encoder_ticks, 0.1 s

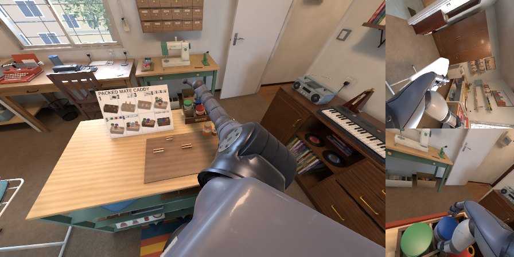R joints 26 46 15 56 6 -66 60, 502 -751 111, 22 0 -98, 7 -100 2, 71, tips 16 3 124, 24 89 125, 6 89 125, -10 41 62, -21 40 56. L joints 48 39 -8 132 9 -97 148, 555 337 573, 96 -23 17, -28 -86 42, 96, tips 15 12 123, 21 -106 124, 4 -106 125, -13 -107 122, -28 -104 102. Torso joints 779. Base. Head -57 47. Camera 94 -66 674, 37 -56 -74, -83 -55 0
2345,2570,2223,2684,2121,1294,2726,71,16,3,124,24,89,125,6,89,125,-10,41,62,-21,40,56,2590,2492,1962,3552,2146,945,3730,96,15,12,123,21,-106,124,4,-106,125,-13,-107,122,-28,-104,102,779,0,0,2048,1404,2588

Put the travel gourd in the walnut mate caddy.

2345,2573,2225,2696,2123,1282,2723,71,15,3,124,24,89,125,6,89,125,-10,41,64,-21,40,58,2590,2492,1963,3553,2146,945,3730,96,15,12,123,21,-106,124,4,-106,125,-13,-107,122,-28,-104,102,779,0,0,2048,1405,2588
